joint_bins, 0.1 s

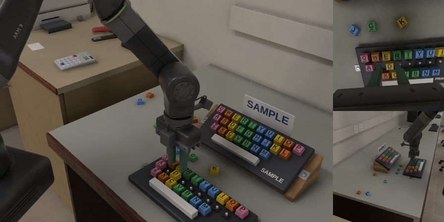R joints 54 47 94 0 39 -28, 282 -419 64, 0 0 -100, -45 -90 0, 30. Torso joints 452. Base. Camera -381 -640 654, 79 30 -53, 35 -94 0

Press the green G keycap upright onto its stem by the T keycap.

122 132 120 128 132 135 70 128 128 128 128
